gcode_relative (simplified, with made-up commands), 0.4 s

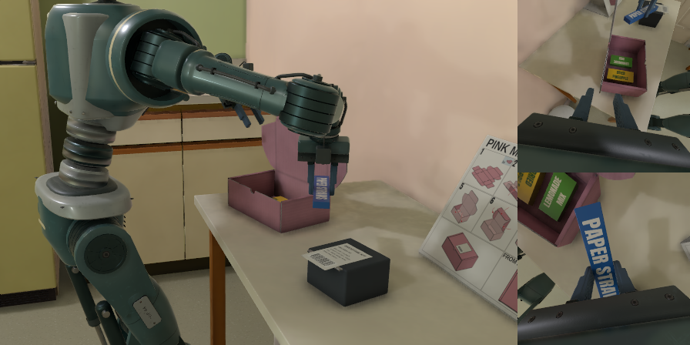R 416 -261 916, 6 9 -99, 79 -61 0, 35. L 499 173 988, 11 -70 -70, -99 -5 -10, 36. Base. Camera -373 -1259 1320, 51 82 -28, 85 -53 1

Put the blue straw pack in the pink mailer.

T1 G91 G1 X6.4 Y87.8 Z2.2 A-0.3 B0.1 C16.2 S33.6
